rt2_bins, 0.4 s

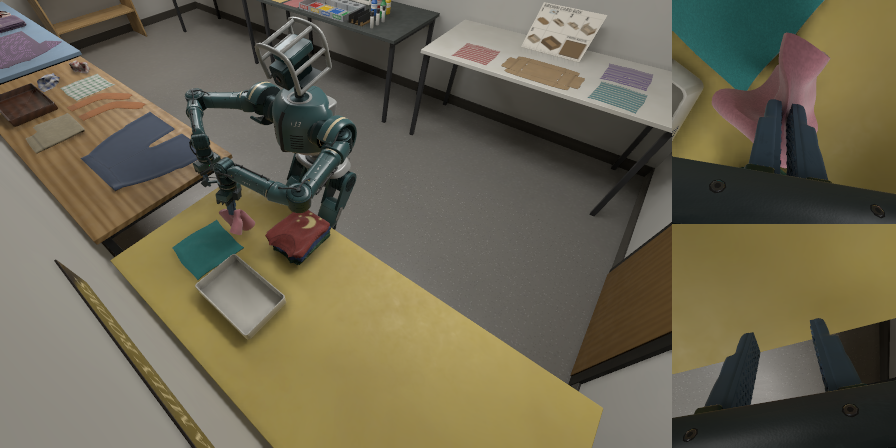R 402 -236 110, 8 0 -100, 100 -2 8, 42. L 476 8 146, 18 1 -98, -90 -41 -16, 7. Base. Camera 841 890 1125, -47 -41 -78, -64 76 -2

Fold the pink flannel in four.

0 128 128 128 128 128 128 157 147 142 132 138 120 83 243 128 128 128
